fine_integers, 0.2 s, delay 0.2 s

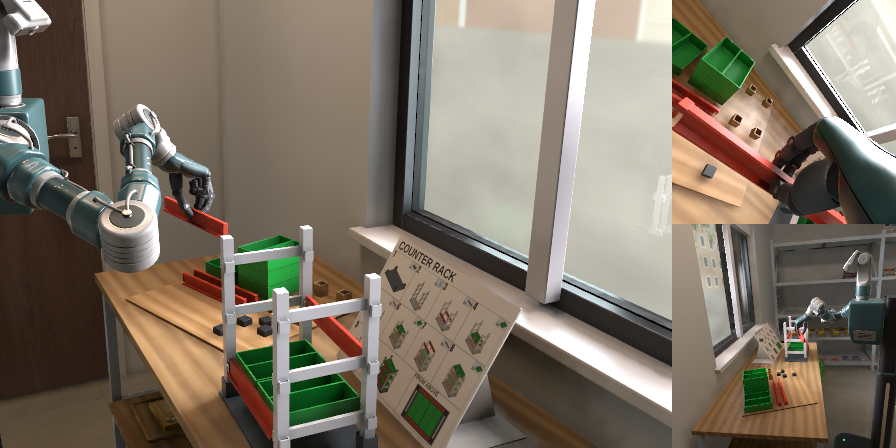R 424 -61 316, 10 -14 -98, 90 43 3, 5, tips 15 37 124, 24 56 126, 6 57 125, -10 42 56, -22 42 51. Base. Camera 393 -1628 776, 21 93 -30, 98 -21 2
42447,-6092,31580,15895,25200,-1019,499,1453,3671,12424,2403,5621,12595,601,5718,12524,-1028,4205,5608,-2170,4165,5121,0,0,0

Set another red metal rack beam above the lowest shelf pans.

43042,-16897,37669,16831,24664,-1059,0,1675,5320,11849,2227,4788,12309,557,5067,12255,-1001,4187,5639,-2126,4166,5128,-2,0,-1
